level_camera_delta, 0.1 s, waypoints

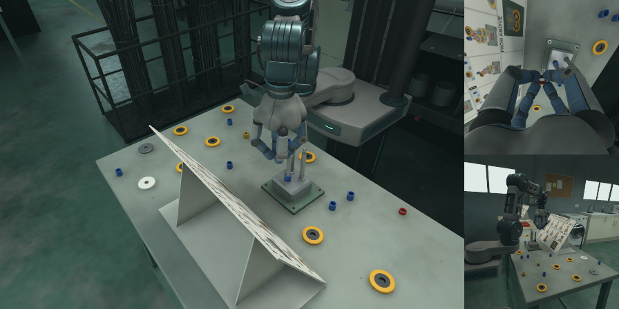R 76 474 549, -1 100 -1, 100 1 3, 15, tips 0 -16 157, 17 0 157, 0 18 157, -16 0 157. Base. Camera 1503, -4 65 76, 100 6 0

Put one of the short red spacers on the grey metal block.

R519475526501497500486t500502499i496500498m500496498r504500499 B500500500
